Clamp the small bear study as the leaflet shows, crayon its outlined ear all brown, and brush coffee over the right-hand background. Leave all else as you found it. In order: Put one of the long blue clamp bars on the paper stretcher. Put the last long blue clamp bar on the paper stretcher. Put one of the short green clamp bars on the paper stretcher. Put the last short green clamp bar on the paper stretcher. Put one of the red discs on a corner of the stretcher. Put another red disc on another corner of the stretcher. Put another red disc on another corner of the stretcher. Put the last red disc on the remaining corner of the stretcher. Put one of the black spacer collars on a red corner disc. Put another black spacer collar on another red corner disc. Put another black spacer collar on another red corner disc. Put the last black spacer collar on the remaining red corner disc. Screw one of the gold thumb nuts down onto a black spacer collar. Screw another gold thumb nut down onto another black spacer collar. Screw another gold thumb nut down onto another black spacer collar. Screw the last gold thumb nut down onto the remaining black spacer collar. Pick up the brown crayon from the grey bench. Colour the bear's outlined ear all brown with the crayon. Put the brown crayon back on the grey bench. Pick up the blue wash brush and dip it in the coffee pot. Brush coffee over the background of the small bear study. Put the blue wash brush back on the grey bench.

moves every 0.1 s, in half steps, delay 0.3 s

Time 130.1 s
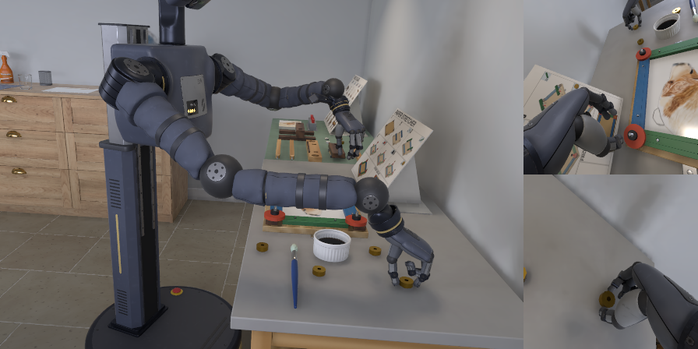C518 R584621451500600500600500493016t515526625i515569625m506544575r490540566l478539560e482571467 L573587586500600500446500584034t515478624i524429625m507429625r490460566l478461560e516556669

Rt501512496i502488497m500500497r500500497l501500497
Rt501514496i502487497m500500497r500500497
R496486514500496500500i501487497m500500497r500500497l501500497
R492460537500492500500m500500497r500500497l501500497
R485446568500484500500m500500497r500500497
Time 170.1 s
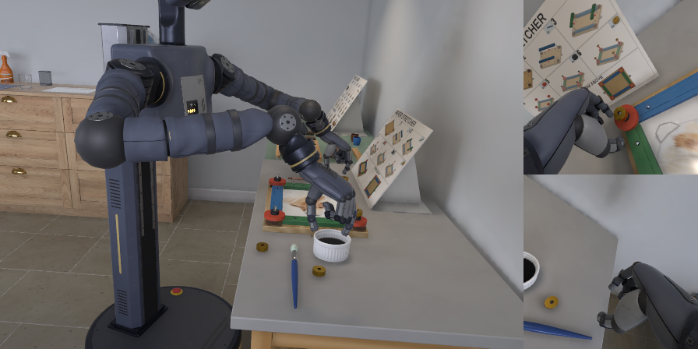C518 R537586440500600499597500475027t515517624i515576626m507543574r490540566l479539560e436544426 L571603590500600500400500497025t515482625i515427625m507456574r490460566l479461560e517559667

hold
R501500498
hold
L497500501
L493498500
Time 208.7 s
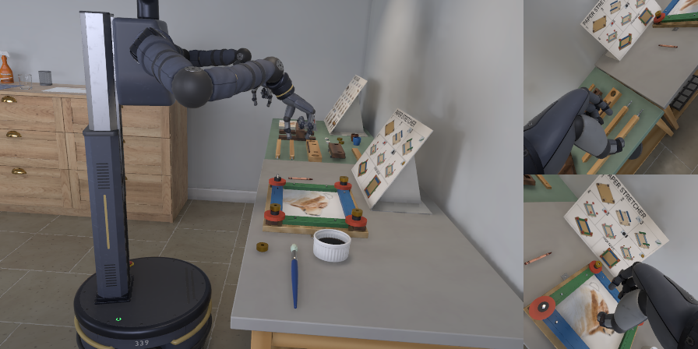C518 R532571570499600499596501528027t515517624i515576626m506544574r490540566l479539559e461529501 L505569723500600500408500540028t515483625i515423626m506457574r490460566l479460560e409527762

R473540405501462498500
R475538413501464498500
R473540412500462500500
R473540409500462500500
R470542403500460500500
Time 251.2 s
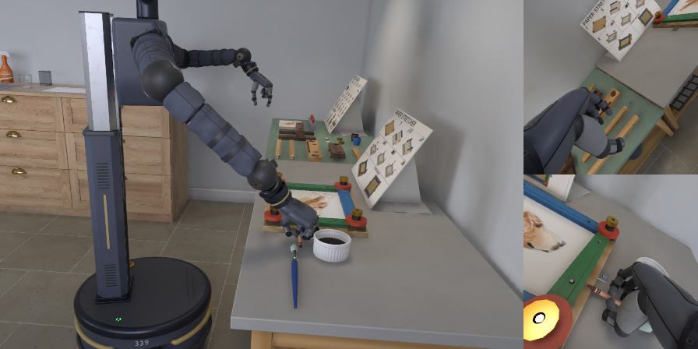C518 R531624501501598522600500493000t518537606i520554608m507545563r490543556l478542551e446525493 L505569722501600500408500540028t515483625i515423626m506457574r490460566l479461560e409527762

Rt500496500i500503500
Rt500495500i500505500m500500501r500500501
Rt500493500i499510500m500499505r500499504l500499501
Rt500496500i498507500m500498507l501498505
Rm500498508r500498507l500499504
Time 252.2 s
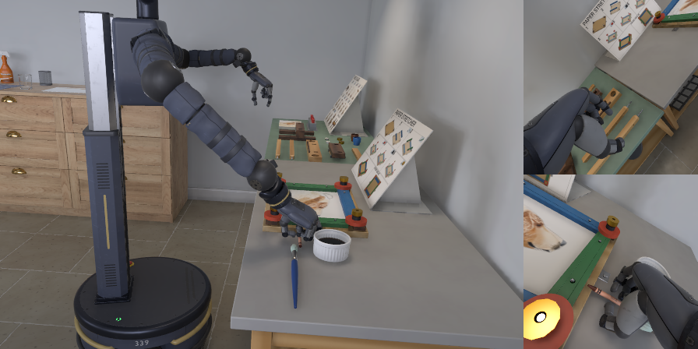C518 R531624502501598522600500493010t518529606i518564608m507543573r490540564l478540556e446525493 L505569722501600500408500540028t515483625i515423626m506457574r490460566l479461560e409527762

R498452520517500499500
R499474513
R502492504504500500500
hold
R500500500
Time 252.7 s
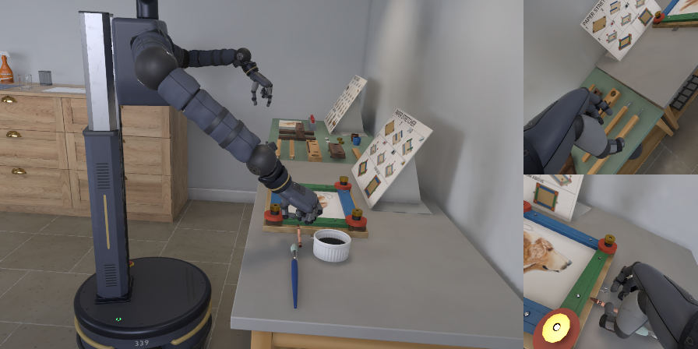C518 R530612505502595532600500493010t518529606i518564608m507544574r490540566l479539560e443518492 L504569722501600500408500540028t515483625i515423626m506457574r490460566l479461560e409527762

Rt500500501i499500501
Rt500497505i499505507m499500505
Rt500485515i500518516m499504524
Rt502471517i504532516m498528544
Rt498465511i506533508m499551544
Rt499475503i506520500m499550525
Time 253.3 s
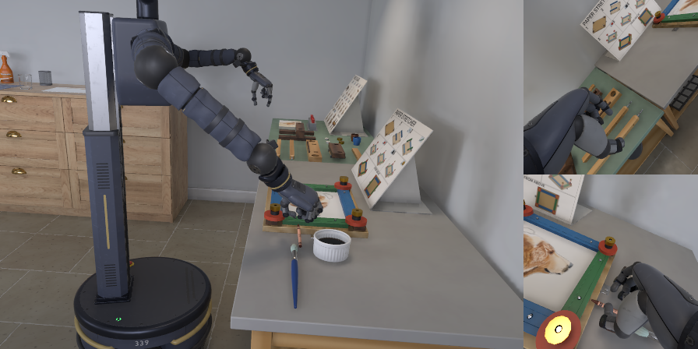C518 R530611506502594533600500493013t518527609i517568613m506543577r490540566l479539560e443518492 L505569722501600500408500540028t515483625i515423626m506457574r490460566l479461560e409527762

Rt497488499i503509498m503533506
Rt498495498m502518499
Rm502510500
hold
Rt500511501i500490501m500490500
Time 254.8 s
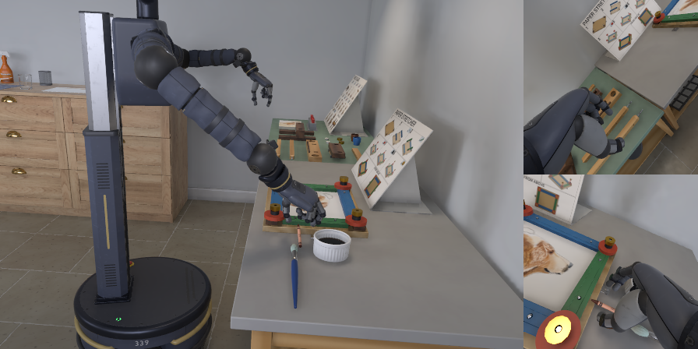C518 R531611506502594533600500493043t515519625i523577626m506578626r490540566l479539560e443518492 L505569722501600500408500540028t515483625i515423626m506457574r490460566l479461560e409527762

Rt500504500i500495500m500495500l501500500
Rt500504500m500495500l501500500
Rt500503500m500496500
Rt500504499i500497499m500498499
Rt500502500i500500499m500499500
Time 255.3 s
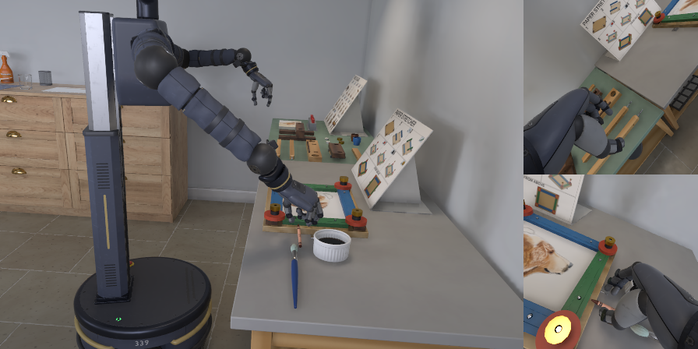C518 R531611506502594533600500493026t515526624i523567626m506568625r490540566l479539559e443518492 L505569722501600500408500540028t515483625i515423626m506457574r490460566l479461560e409527762

R500504500500498500500
R499518497501492498500
R499530497501490498500
R498534499500494500500
R500528500
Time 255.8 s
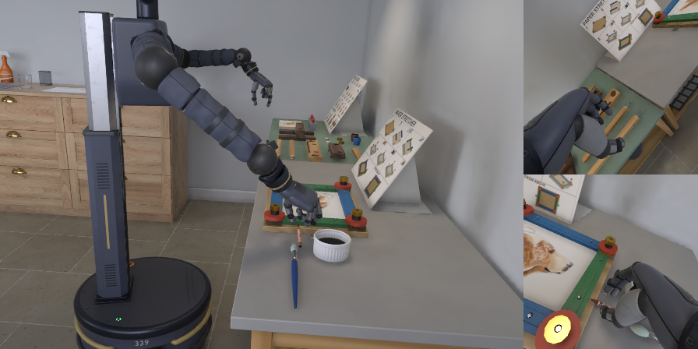C518 R531612506502594533600500494021t515529624i523565625m506565625r490540566l479539559e443518492 L505569722501600500408500540028t515483625i515423626m506457574r490460566l479461560e409527762

R500516500
hold
hold
Rt500502500i500499501m500497500
Rt500505500i500497501m500495500
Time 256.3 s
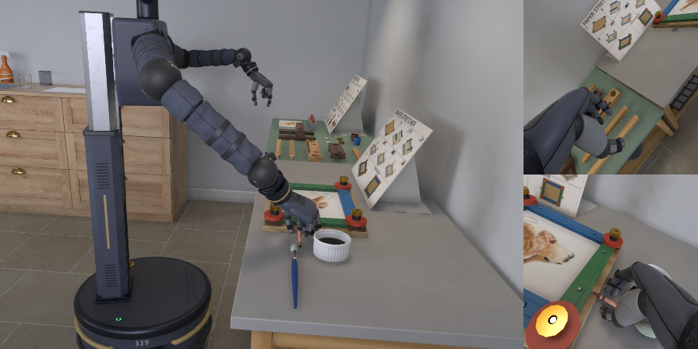C518 R530619505501594533600500499021t515529624i523565625m506565625r490540566l479539559e445524493 L505569722501600500408500540028t515483625i515423626m506457574r490460566l479461560e409527762

Ri500496500m500495500
Rt500505500i500494500m500495500
Rt500504500i500494500m500495500
Rt500504500i500495500m500495500
Rt500504500i500494500m500495500
Rt499500500i500494500
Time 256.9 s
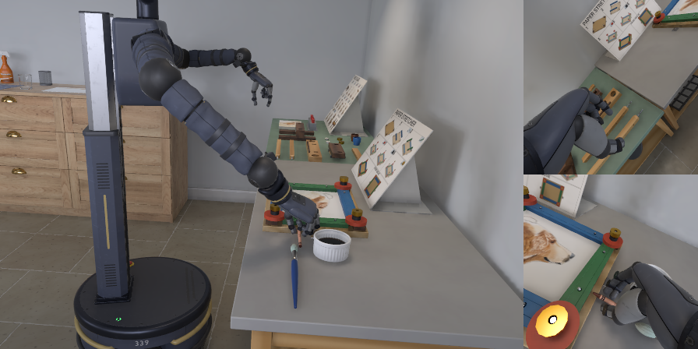C518 R530619505501594533600500499012t515534624i523561626m506560625r490540566l479539559e445524493 L505569722501600500408500540028t515483625i515423626m506457574r490460566l479461560e409527762

Rt500503499i500498499m500498499
Rt501512496i499496497m499495497r500500499l500500499
Rt502521492i498493496m499492495r500500497l500500497
Rt502523491i498491496m499490495
R499498502i498490496r500500497l501500497
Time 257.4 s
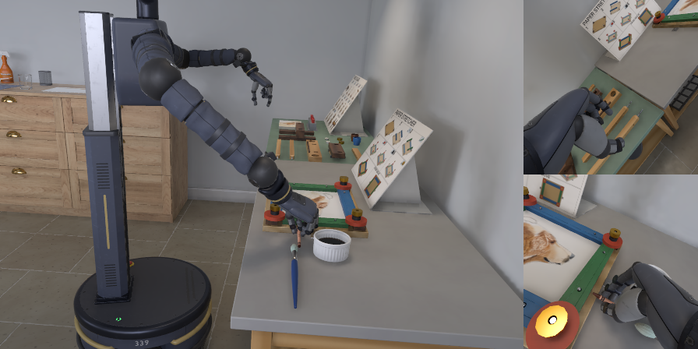C518 R530619505501594533600500498005t515535625i524555626m506555626r490540566l479539559e445524493 L505569722501600500408500540028t515483625i515423626m506457574r490460566l479461560e409527762

R501474503498500499500r500500497l501501498
R503446507496500500500t502520492l501501498
R509448517491498499500r500500497l500500498
R513472529488496497500
R516488535486496496500r500501497l500500498
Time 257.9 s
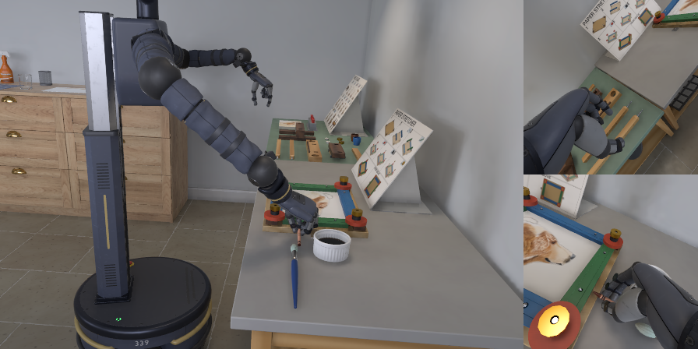C518 R530617506501594533600500499002t515538624i524555625m506555625r490540562l479539556e444522492 L505569722501600500408500540028t515483625i515423626m506457574r490460566l479461560e409527762

R518490536486498496500
R516490535486498496500
R516490535486498496500r500501499l500501499
R517490538484496495500
R523490547478496494500
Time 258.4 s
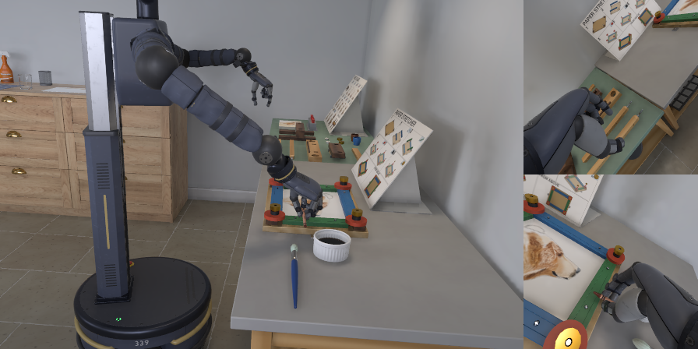C518 R534609512502598522600497501002t515538624i524555625m506555625r490541558l479540553e444518492 L505569722501600500408500540028t515483625i515423626m506457574r490460566l479461560e409527762

R527494553475496495500r500501499l500501499
R530494555474496494500
R532494563470496492500
R542494586461494488500
R551496605452492487500
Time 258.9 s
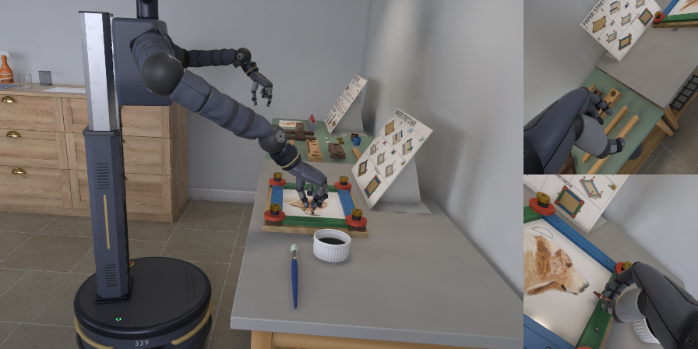C518 R539607524506600505600493505002t515538624i524555625m506555625r490542557l478541551e447522493 L505569722501600500408500540028t515483625i515423626m506457574r490460566l479461560e409527762

R559498616447490487500
R559504616447490487500e588588594
R555512614447492487500e589576609
R549518606452492487500e577562613
R536530580463492492500
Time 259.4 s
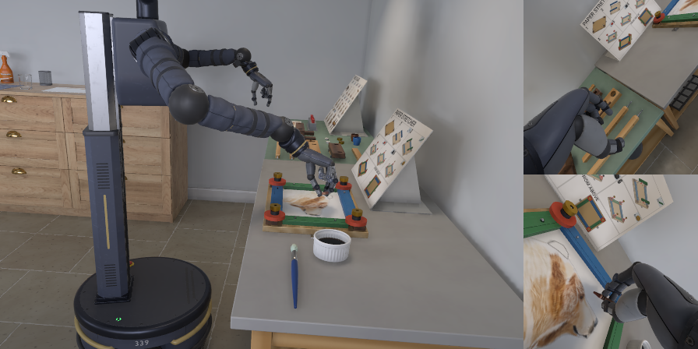C518 R552605546517594469598487515002t515538624i524555625m506555625r490542556l478542551e461542505 L505569722501600500408500540028t515483625i515423626m506457574r490460566l479460560e409527762

R522534548475494495500
R508524521
R501508505
hold
hold
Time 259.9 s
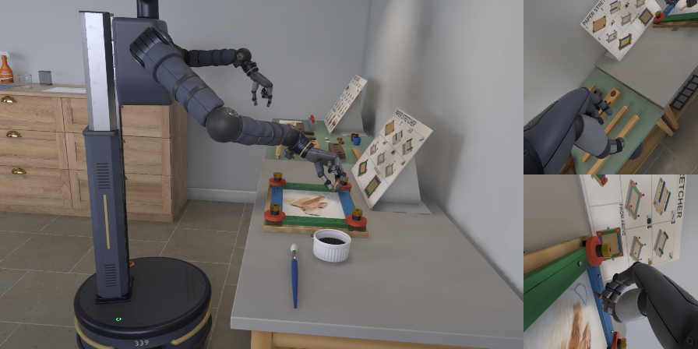C518 R564610569528574439595486526002t515538624i524555625m506555625r490542556l478542551e478557530 L505569723501600500408500540028t515483625i515423626m506457574r490460566l479460560e409527762

Rm500490494r499501499l501499502
hold
Rl501499502
Rl501499501
hold
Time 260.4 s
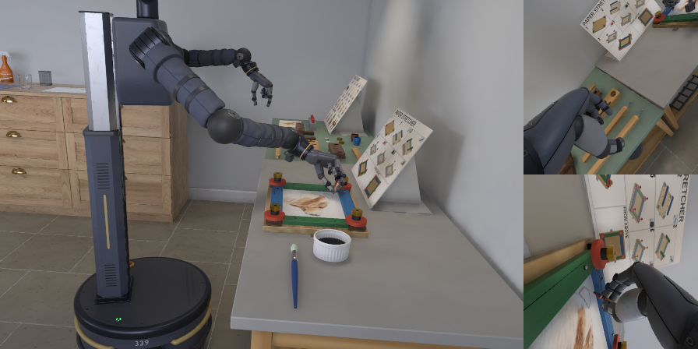C518 R564611570529573438595486527002t515538624i524555625m506555625r490542556l478541551e478557531 L505569722501600500408500540028t515483625i515423626m506457574r490460566l479461560e409527762

Rl501499501
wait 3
R500506500500498500500
R502510501
R501512503500498500500
R499510506
R497508512
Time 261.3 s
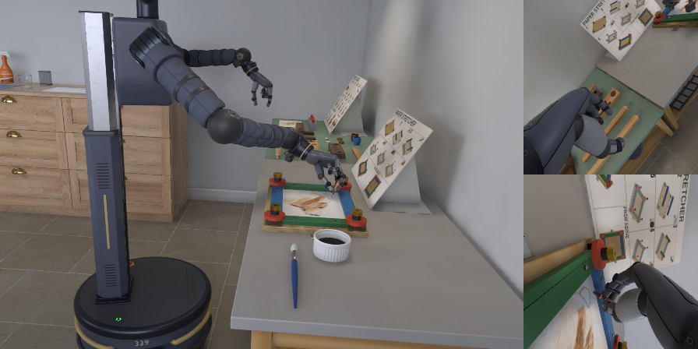C518 R564612570529573438595486528002t516538624i524555625m508555625r490543556l479539553e478557531 L505569722501600500408500540028t515483625i515423626m506457574r490460566l479461560e409527762

R497504517
R496498514
R498492503
R499494486
R501498470
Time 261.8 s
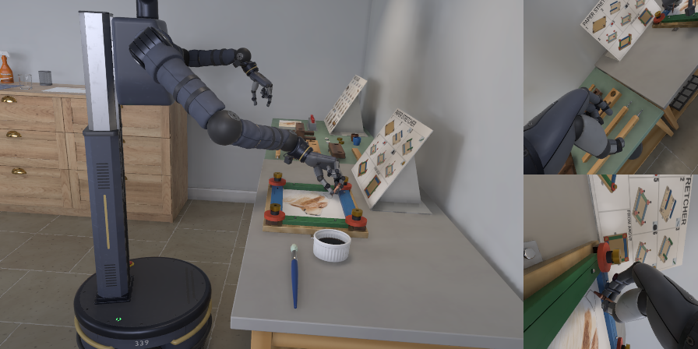C518 R564614572529573439595486528002t515538624i524555625m508555625r490543556l479539553e478559533 L504569722501600500408500540028t515483625i515423626m506457574r490460566l479460560e409527762

R501504479
R500508500
R497508524
R495504536
R495498527
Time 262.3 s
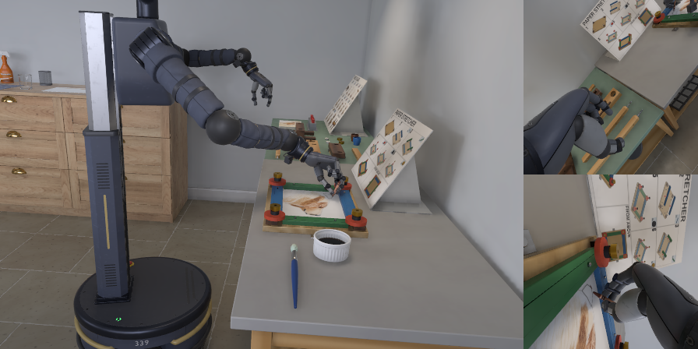C518 R564613569529573438595486529002t516538624i524555625m508555625r490543556l479539553e477558531 L505569722501600500408500540028t515483625i515423626m506457574r490460566l479461560e409527762

R498494508
R501496475
R504498451e492482467
R503504464
R500506493
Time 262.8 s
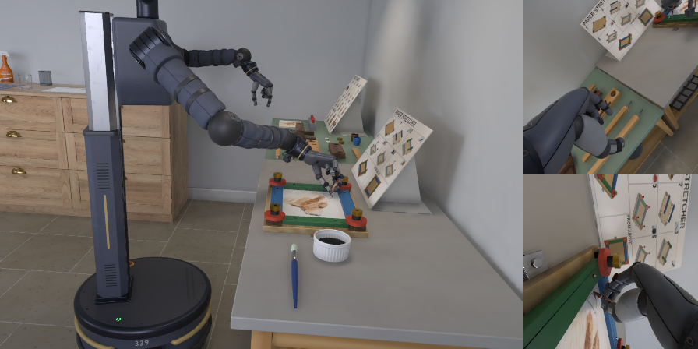C518 R563613574529573439595486529002t515538624i524555625m508555625r490543556l479539553e478559534 L505569722501600500408500540028t515483625i515423626m506457574r490460566l479461560e409527762

R496506519
R496504530
R494504534
R495502532
R497498521
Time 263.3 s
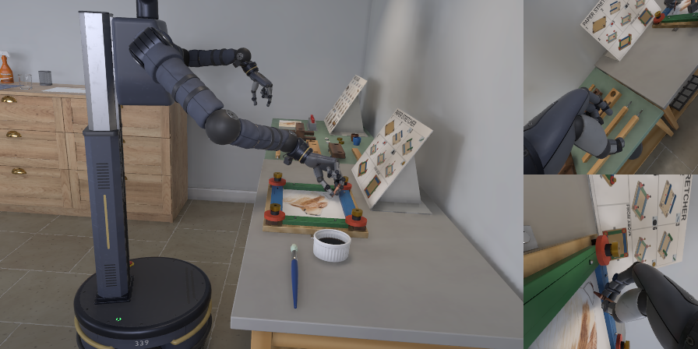C518 R563613569530573439595486528002t515538624i524555625m508555625r490543556l479539553e477558530 L504569722501600500408500540028t515483625i515423626m506457574r490460566l479461560e409527762

R500494504
R503494467
R507498437
R503504453
R499508490
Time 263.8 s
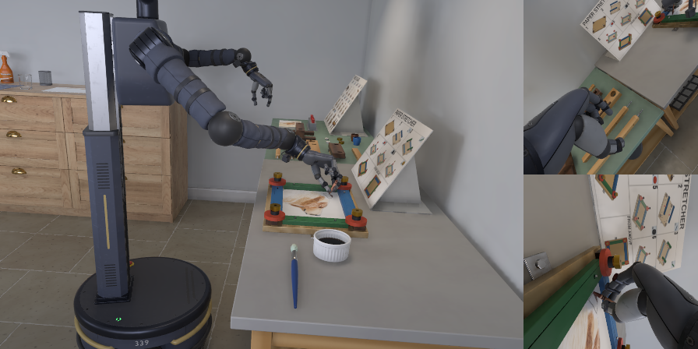C518 R562613575529573439595486529002t515538624i524555625m508555625r490543556l479539553e478559534 L505569722501600500408500540028t515483625i515423626m506457574r490460566l479461560e409527762

R497506524
R495504539
R492504544e513508524
R493502540
R495498527
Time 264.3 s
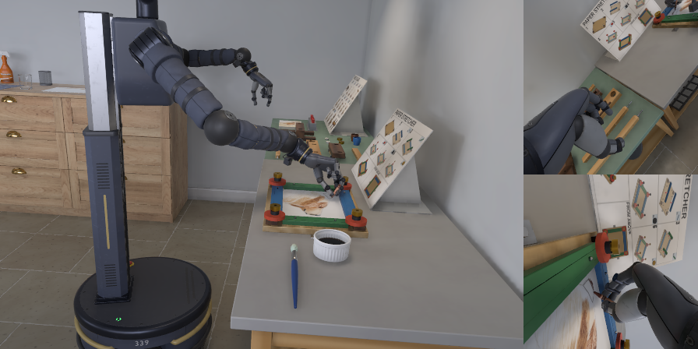C518 R563614568529573439595486528002t515538624i524555625m508555625r490543556l479539553e477558530 L504569722501600500408500540028t515483625i515423626m506457574r490460566l479461560e409527762

R499494509
R505494464
R508494428
R505498440
hold
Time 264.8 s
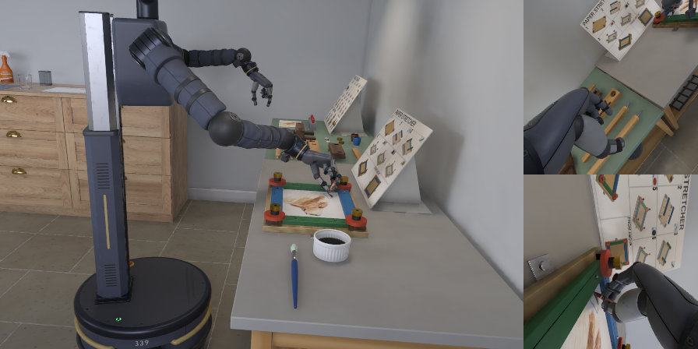C518 R561613576529573439595486529002t515538624i524555625m508555625r490543556l479539553e479559534 L505569722501600500408500540028t515483625i515423626m506457574r490460566l479461560e409527762

R500500500
hold
hold
hold
R501500498501502498500
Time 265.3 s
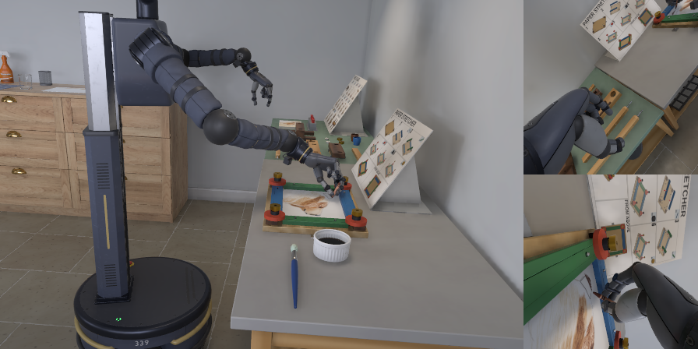C518 R563613565529573439595486529002t516538624i524555625m508555625r490543556l479539553e476557528 L505569722501600500408500540028t515483625i515423626m506457574r490460566l479461560e409527762

R500502500
R500506504500502500500
R499508509
R497506521
R493504535
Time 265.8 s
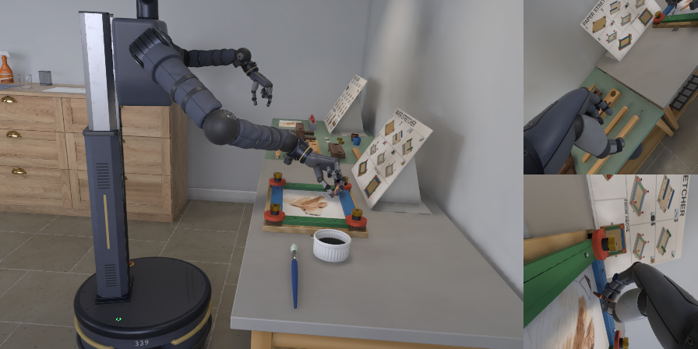C518 R563613565529573439595485528002t516538624i524555625m508555625r490543556l479539553e476557528 L505569722501600500408500540028t515483625i515423626m506457574r490460566l479460560e409527762

R492504544
R492502544e512506526
R494498529
R499494506
R505494461
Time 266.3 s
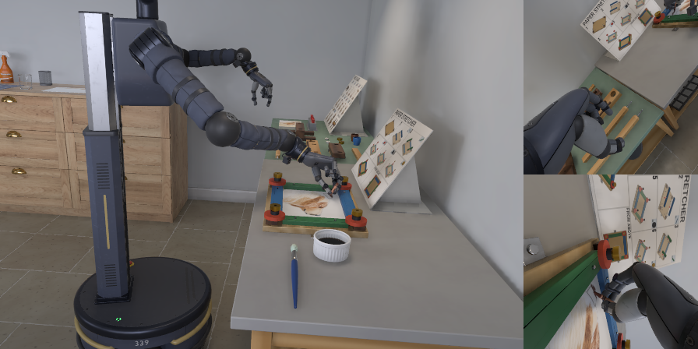C518 R562614572529573438595485527002t515538624i524555625m508555625r490543556l479539553e477560532 L504569722501600500408500540028t515483625i515423626m506457574r490460566l479461560e409527762

R510498425
R506504443
R500508488
R496506526
R493504543
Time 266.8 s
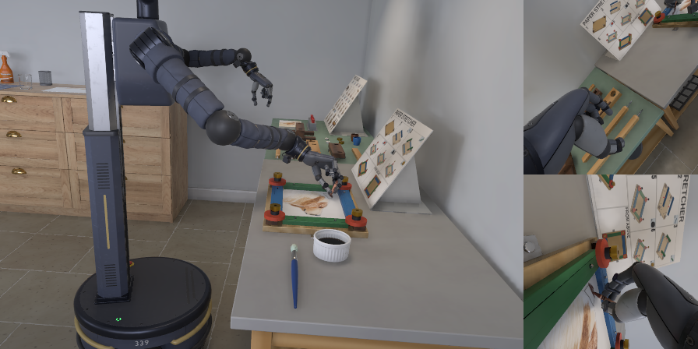C518 R562613568529573438595485527002t516538624i524555625m508555625r490543556l479539553e477558529 L505569723501600500408500540028t515483625i515423626m506457574r490460566l479460560e409527762

R491504546
R492502544
R494498529
R499494509e506494501
R506494459e496480472
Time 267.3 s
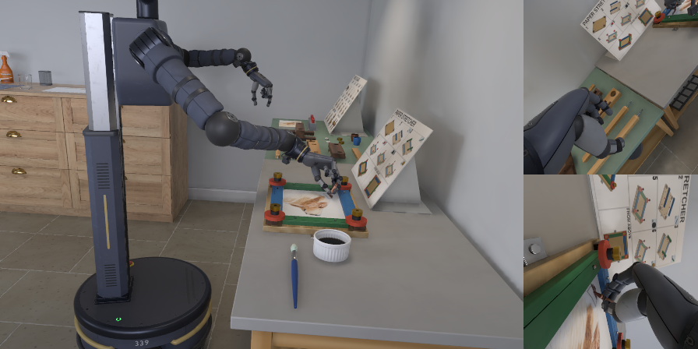C518 R561614572529573438595485527002t515538624i524555625m508555625r490543556l479539553e477560532 L504569722501600500408500540028t515483625i515423626m506457574r490460566l479461560e409527762

R509498422e483476450
R505504440
R500508488
R496506526
R493504543
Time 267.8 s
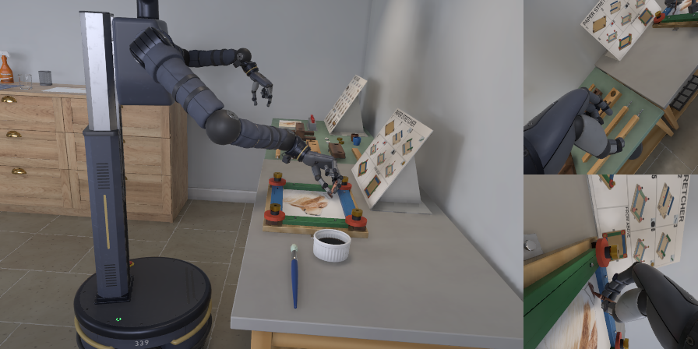C518 R562613567529573438595485527002t516538624i524555625m508555625r490543556l479539553e477557529 L505569723501600500408500540028t515483625i515423626m506457574r490460566l479461560e409527762

R492504549
R491502546
R493498531
R498494508
R506494459
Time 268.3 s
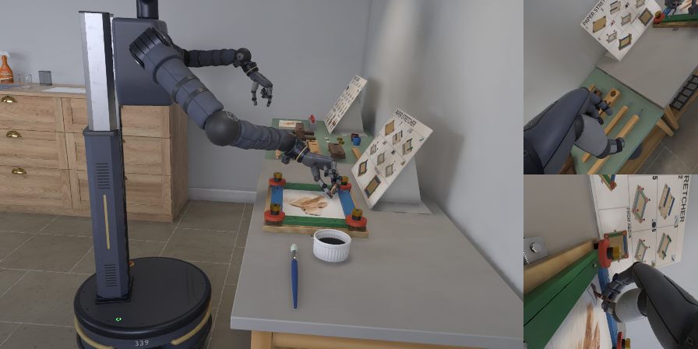C518 R561614572529573438595485527002t515538624i524555625m508555625r490543556l479539553e477559532 L504569723501600500408500540028t515483625i515423626m506457574r490460566l479461560e409527762

R510498420e483474450
R506504439
R501508487
R496506526
R494504545
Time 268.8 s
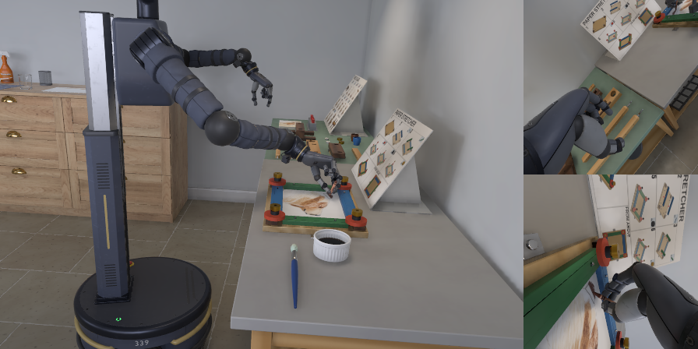C518 R561613567529573438595486527002t516538624i524555625m508555625r490543556l479539553e476558529 L505569723501600500408500540028t515483625i515423626m506457574r490460566l479461560e409527762

R492502553
R492502549
R495498532
R498494508
R504494458
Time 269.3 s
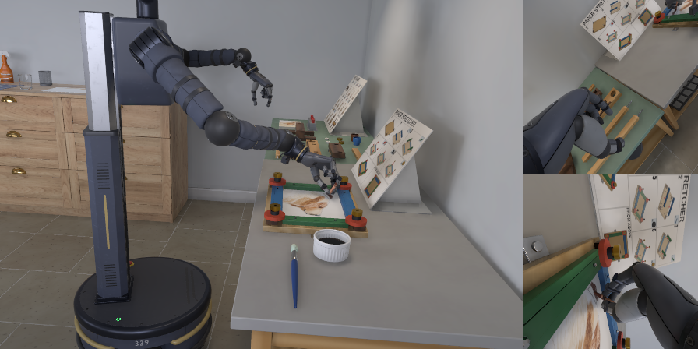C518 R560614572529573438595485527002t515538624i524555625m508555625r490543556l479539553e477559532 L504569723501600500408500540028t515483625i515423626m506457574r490460566l479461560e409527762

R510498417e482474448
R507504437
R501508487
R495506527
R493504547
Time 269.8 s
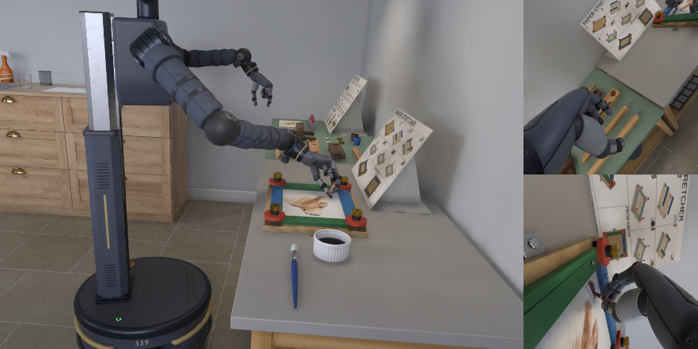C518 R561613567529573438595486527002t516538624i524555625m508555625r490543556l479539553e476558528 L505569723501600500408500540028t515483625i515423626m506457574r490460566l479460560e409527762

R492504553
R492502549
R494498534
R497494510
R504494458
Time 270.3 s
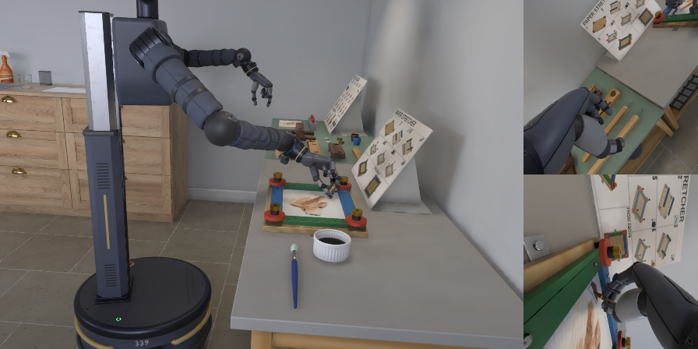C518 R560614571529573438595485527002t515538624i524555625m508555625r490543556l479539553e477559531 L504569723501600500408500540028t515483625i515423626m506457574r490460566l479460560e409527762

R511498416e483472446
R507504434
R500508484
R495506527
R494504550
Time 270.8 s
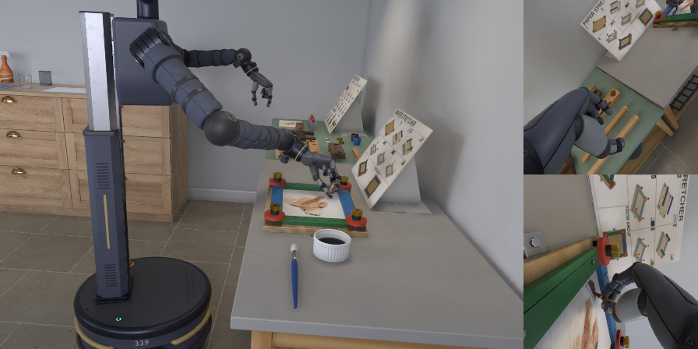C518 R560613567529573438595485527002t516538624i524555625m508555625r490543556l479539553e476558528 L505569723501600500408500540028t515483625i515423626m506457574r490460566l479461560e409527762

R492502556
R491502550
R495498532
R496494514
R500494504
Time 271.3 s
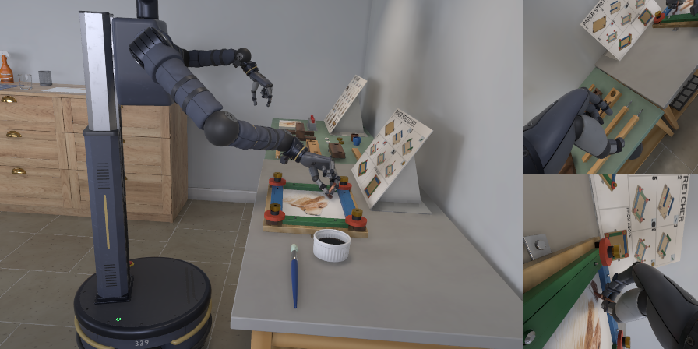C518 R560614570529573438595485527002t515538624i524555625m508555625r490543556l479539553e477559531 L504569723501600500408500540028t515483625i515423626m506457574r490460566l479460560e409527762

hold
hold
hold
R505500452497498501500
R510502413497496501500e480472444
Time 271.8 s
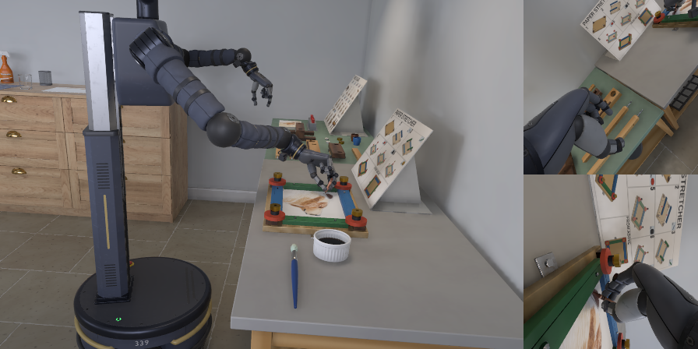C518 R559613576529573438595485527002t515538624i524555625m508555625r490543556l479539553e477560533 L505569722501600500408500540028t515483625i515423626m506457574r490460566l479461560e409527762

R507506434
R500508484
R495506525500498500500
R492504549
R491504558
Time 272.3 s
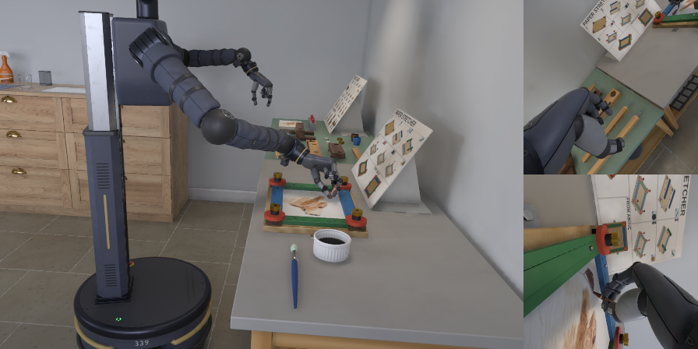C518 R560613564530573438595486529002t515538624i524555625m508555625r490543556l479539553e475557526 L504569722501600500408500540028t515483625i515423626m506457574r490460566l479461560e409527762

R492502553
R494498534
R498494508
R504496454
R511498411e482470445
